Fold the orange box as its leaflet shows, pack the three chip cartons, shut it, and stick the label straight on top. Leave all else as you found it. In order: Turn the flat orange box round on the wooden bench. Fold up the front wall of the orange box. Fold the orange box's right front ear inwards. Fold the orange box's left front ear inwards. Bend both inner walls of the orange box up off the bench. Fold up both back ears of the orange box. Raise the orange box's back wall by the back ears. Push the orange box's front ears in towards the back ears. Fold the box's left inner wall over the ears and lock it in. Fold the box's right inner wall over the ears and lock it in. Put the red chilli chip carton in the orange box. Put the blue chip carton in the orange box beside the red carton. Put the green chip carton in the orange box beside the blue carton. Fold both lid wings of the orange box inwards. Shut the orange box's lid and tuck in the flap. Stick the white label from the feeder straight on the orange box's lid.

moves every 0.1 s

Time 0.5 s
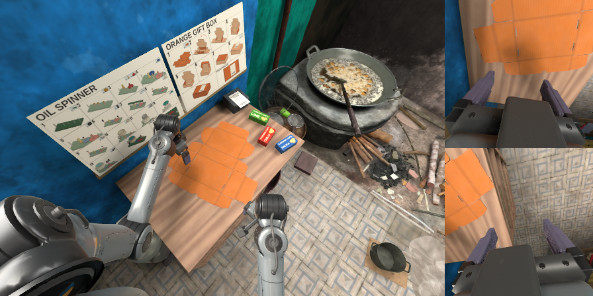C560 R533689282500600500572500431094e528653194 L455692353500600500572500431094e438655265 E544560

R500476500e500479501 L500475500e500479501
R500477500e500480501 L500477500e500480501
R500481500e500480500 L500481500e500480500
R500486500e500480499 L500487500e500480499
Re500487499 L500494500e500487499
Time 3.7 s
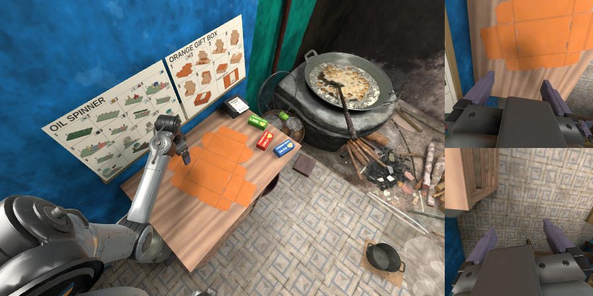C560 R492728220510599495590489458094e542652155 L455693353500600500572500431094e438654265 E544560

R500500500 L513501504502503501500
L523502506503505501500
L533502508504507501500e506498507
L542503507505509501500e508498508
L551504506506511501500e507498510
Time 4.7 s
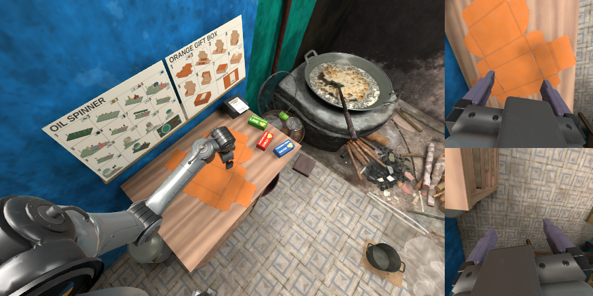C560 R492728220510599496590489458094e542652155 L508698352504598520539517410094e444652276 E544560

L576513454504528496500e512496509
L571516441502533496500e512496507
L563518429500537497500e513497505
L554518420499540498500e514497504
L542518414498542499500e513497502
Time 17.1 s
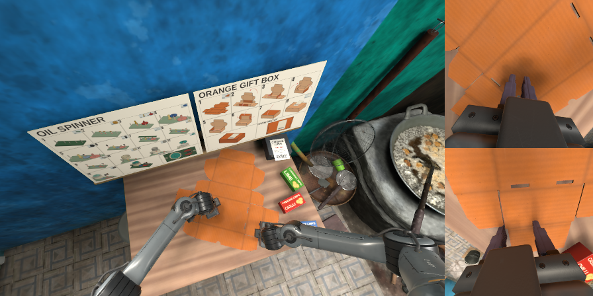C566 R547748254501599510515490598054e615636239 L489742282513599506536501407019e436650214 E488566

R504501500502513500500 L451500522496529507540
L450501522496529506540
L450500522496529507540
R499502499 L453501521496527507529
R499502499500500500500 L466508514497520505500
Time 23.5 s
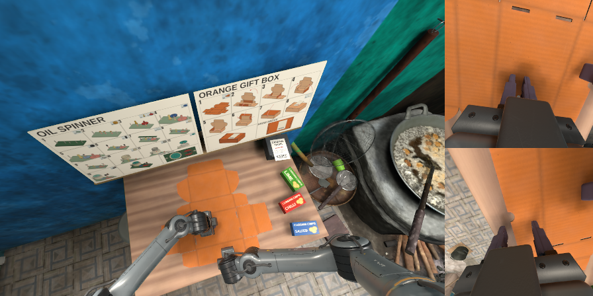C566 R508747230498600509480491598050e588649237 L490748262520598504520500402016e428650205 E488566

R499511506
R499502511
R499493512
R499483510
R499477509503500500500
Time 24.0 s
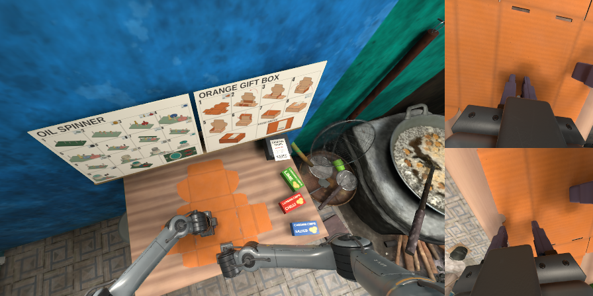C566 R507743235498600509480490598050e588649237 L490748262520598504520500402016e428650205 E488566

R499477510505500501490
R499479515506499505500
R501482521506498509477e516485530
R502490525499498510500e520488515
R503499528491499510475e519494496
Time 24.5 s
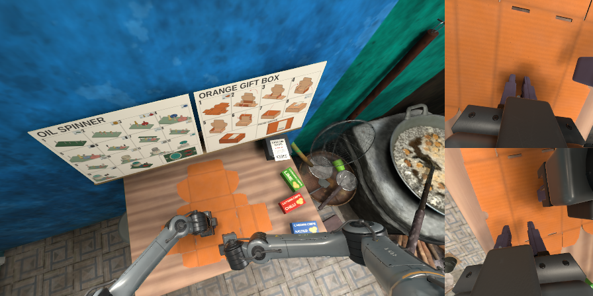C566 R506735246484598513480484597028e596644246 L490748262520598504520500402016e428650205 E488566

R503508525489499508500
R502513523492499505500
R499517520
R499515514499500500496
R504496494501500499500
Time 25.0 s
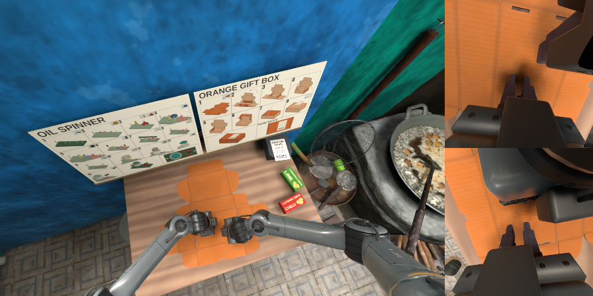C566 R507741257479598504480492598020e595644246 L490748262520598504520500402016e428650205 E488566

R510475474505500497491
R518473462508500497500
R523480462510501498497
R535489470511502497500
R545496481512502495500e508484528
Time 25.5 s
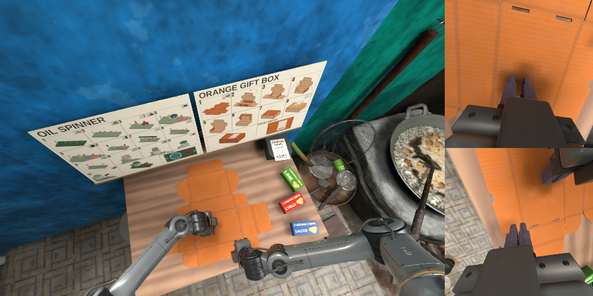C566 R520730239484597521481477595007e607639247 L490748263520598504520500402016e428650205 E488566

R552501489512502493500e497487532
R554503493511503493500e487492528
R538503495508502495500
R515501498503501498503
R502501499500501499503
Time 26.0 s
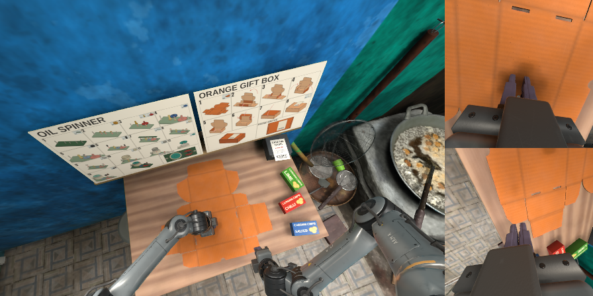C566 R538731237492594534481465592007e604634259 L490748262520598504520500402016e428650205 E488566

R501501499500501499503
R501500499500500500497
hold
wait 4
R500501499
R500501498
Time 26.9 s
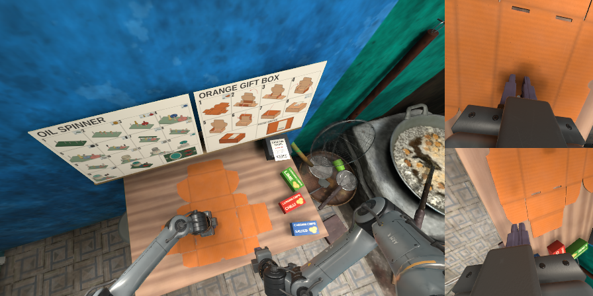C566 R538731237493594534481465592002e604635259 L490748262520598504520500402016e428650205 E488566

hold
hold
hold
R482508495495500499538 L499511496
R464516492490499498540 L499513496
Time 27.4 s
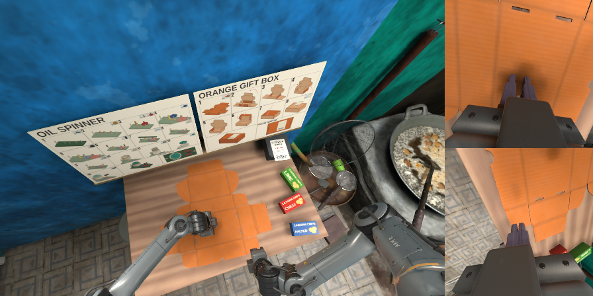C566 R532734235494595529481470594002e604636256 L490748262520598504520500402016e428650205 E488566

R457519491488499497540
R457519491488499497540
R461520492489499498534
R467521494491500498500
R477519498494500499500
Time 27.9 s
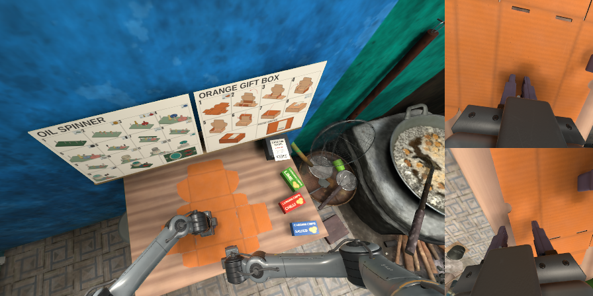C566 R510745231498599510479490597050e593648234 L490748262520598504520500402016e428650205 E488566

R486517501
R495512504
R498504505
R498503507
R498502509
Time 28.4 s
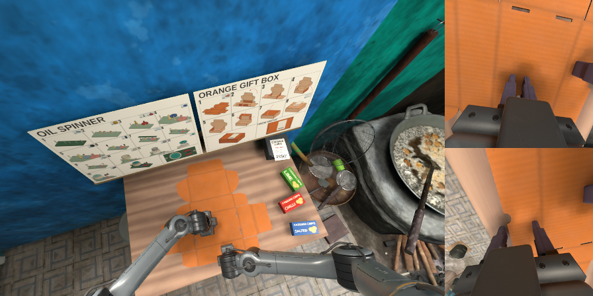C566 R508749232499600507478493597052e588650231 L490748263520598504520500402016e428650205 E488566

R497502512
R497502513
R498502511
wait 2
R498500510
R498498510
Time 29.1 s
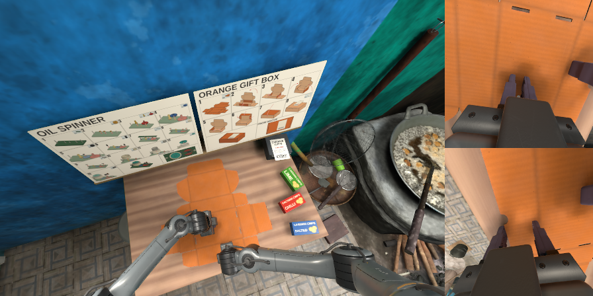C566 R508749234499600506478494597053e588650231 L490748263520598504520500402016e428650205 E488566

R498494511
R498490512
R497488512
R497487512
R497487513
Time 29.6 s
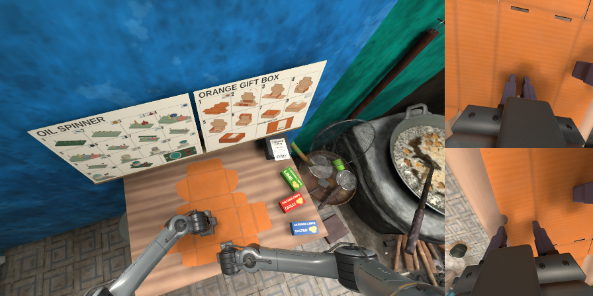C566 R508745235499600507478493597053e589650231 L490748263520598504520500402016e428650205 E488566

R497488514503501501507 L500513495
R497492513
hold
L500513495
hold
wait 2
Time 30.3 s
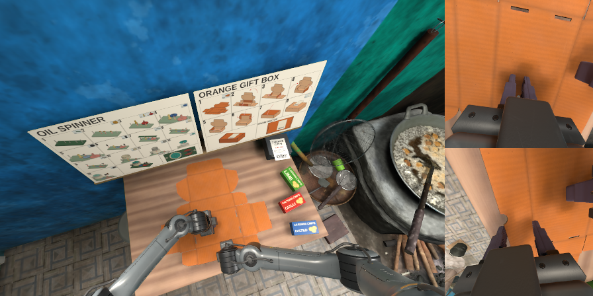C566 R507742236499600507477493597053e590649231 L490748263520598504520500402016e428650205 E488566

R499501500
R501505492
R502514491502500501500
R504521493
R501514499
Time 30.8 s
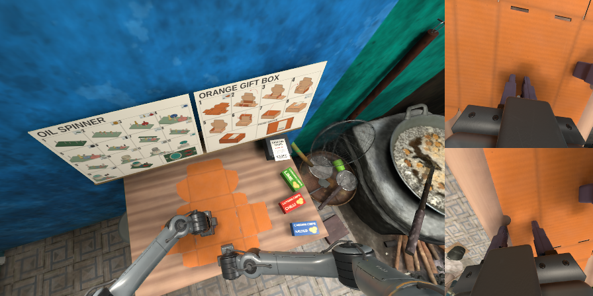C566 R508748233498600509478490597050e589650233 L490748263520598504520500402016e428650205 E488566

R500504504
R499501507
R499500509500500500500
R499492508
R499482510501500500497
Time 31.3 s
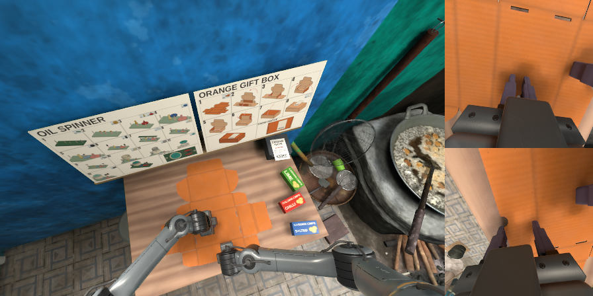C566 R507746235498600508477492597052e588650232 L490748263520598504520500402016e428650205 E488566

R498477514504501501500
R498476518506501502500
R497477524508500506487
R498481528507499510475
R500491533500499511500
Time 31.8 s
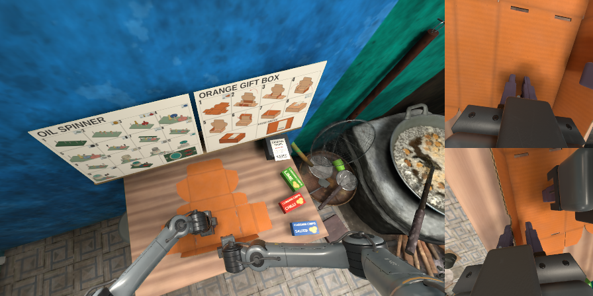C566 R506735244488598515478482596027e595646238 L490748263520598504520500402016e428650205 E488566

R503500532492499510497e513498492
R504507529490499507500
R503513528493499504500
R502518523497499502500
R502516516500500500495
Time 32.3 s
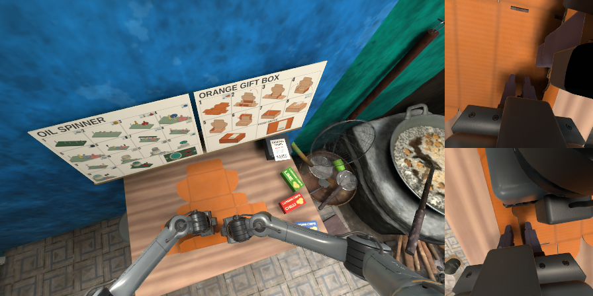C566 R505740257478597501477493597022e595647237 L490748263520598504520500402016e428650205 E488566

R507498496503500498500
R513481481506501497489
R520475468509501498500
R525479463512500498497
R537488470512501496500
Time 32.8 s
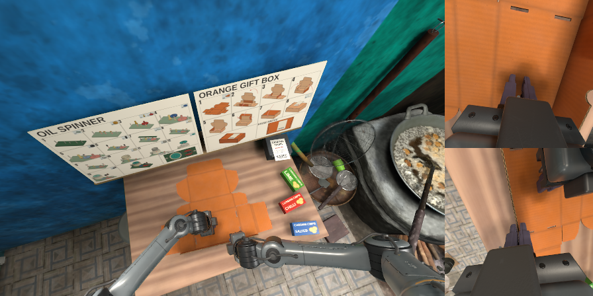C566 R515731243482597516478480595007e606642237 L490748263520598504520500402016e428650205 E488566

R548496481512502495500
R555501489512503494500
R554503493511503493500
R536503496507502495500
R513501498503501498503
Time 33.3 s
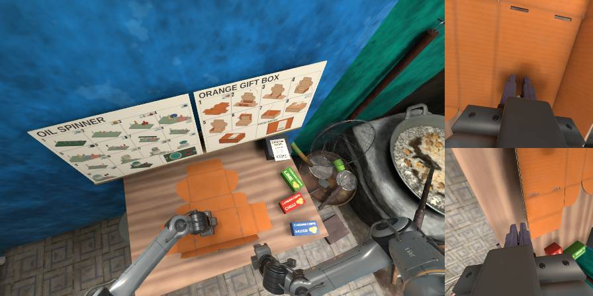C566 R538731239492594533479466591007e612635247 L490748263520598504520500402016e428650205 E488566

R502501499501500500503
R500501499500500500503
hold
R500500499500500500497
hold
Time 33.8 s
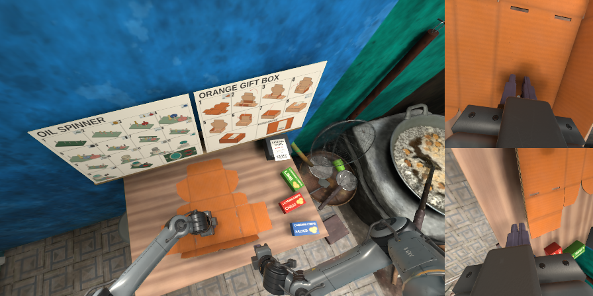C566 R538731239492594534479465591003e612636247 L490748263520598504520500402016e428650205 E488566

hold
hold
R499521507
R498540516501500500500
R498532526
R494515533499500500500e498499505
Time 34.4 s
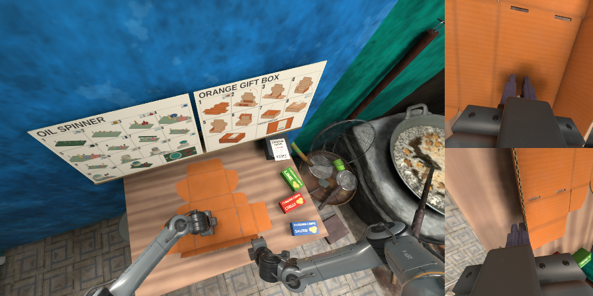C566 R536742246491594534479465591002e609638245 L490748263520598504520500402016e428650205 E488566

R484506537497500499500e495500507
R472504535495501498500
R464498515493501498500
R461499502492500498500
R460502486492500500500
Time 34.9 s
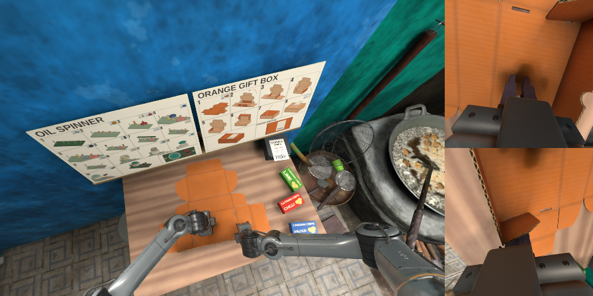C566 R525744257497597524477476594005e603642244 L489748263518598504520500402016e427650205 E488566

R453504477495501502500
R496500499500500500500 L496500499500500500500
hold
L504500503
R496500498
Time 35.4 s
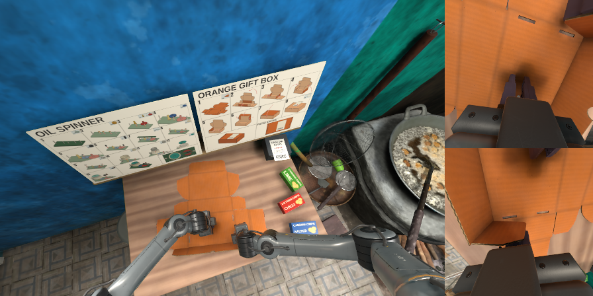C566 R521744256496597522477477595003e601643242 L488748263518598503520500402016e427650205 E488566

hold
hold
R502499498502504501507 L496499501500506498500
R501497496505508502503 L489500502501510497500
R500496496506509501500 L490504502501507498500
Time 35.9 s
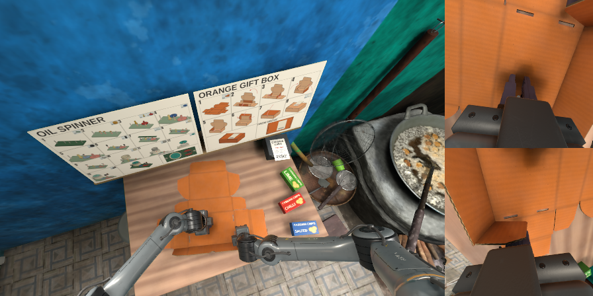C566 R522743254496596527485473595003e601643243 L485748263521598503511500401016e425649206 E488566

R499497496504508501500 L497508500500503500500
R484500495499505500500 L501508499
R468503495494502499500
R465505488493500500500
R474506480495500500500
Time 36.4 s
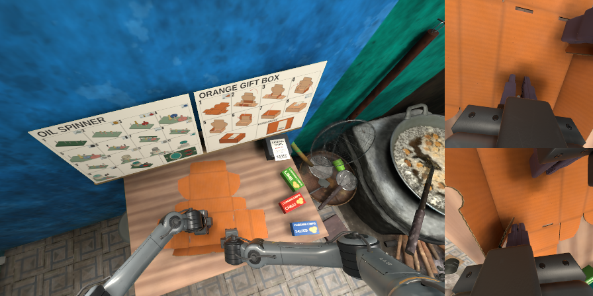C566 R510745250498598522491478597002e592647238 L485748263520598502510500400016e425649207 E488566

R478505482
R478503488
R478501494
R478501496498499501509
R496499508495498508500
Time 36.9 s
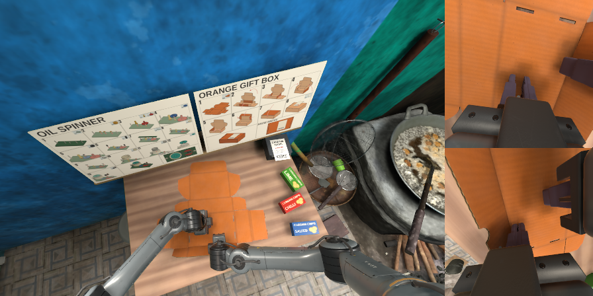C566 R498745245496598519490480598002e581651236 L485748263520598502509500400016e425649207 E488566

R515498522492497515512e539493495
R519499530491498512500e529493497
R506501529490499507503
R499503527489500504500
R502505524490500502500
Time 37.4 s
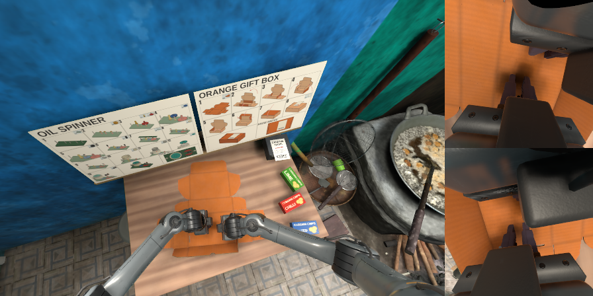C566 R502746260480598501491497600016e588649234 L485748263520598502509500400016e425649207 E488566

R502510515494500501500
R501515504 L500505499
R501511500 L495491495502500500500
L487476489504500501494
L478471481506499503500
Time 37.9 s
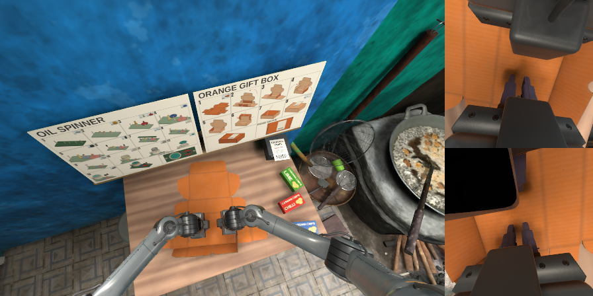C566 R502748263479598498490500600016e585650236 L481741260519598506510504401016e420648202 E488566

L473474475508499504492
L471477470509500504500
L471478470509500505500
L472480469509499505500
L474484467509499505500
